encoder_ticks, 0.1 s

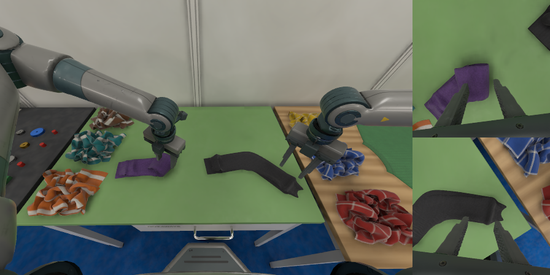R joints 111 63 -115 139 -88 79 -61, 406 -299 908, 0 0 -100, -70 -72 0, 56. L joints 106 29 -118 130 84 -77 73, 466 158 862, 9 17 -98, -42 -88 -19, 54. Torso joints 649. Base. Head 0 48. Camera 134 -1 1372, 67 0 -75, 0 -100 0
3310,2765,744,3635,1042,2948,1349,56,3252,2379,708,3525,3005,1176,2883,54,649,0,0,2048,2049,2594

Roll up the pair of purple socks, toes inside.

3310,2765,744,3635,1042,2948,1349,56,3244,2377,705,3523,2997,1178,2887,54,649,0,0,2048,2049,2594
